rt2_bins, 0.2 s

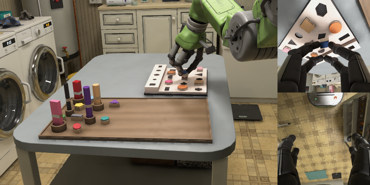R 388 -28 127, 0 0 -100, 0 100 0, 126, tips 18 -74 147, 18 74 147, -18 74 147, -18 -74 147. L 492 471 71, 24 34 -91, -81 58 1, 15, tips 18 16 146, 18 -15 147, -18 -7 144, -18 8 144. Base. Camera -523 235 401, 87 33 -37, 34 -94 -5

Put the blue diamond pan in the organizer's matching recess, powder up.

0 128 128 128 128 128 128 0 128 128 128 128 128 128 128 128 128 128 128 128 135 130 118 127 128 106 253 128 128 128 128 128 128 128 128 128 128 128 128 128 128 128
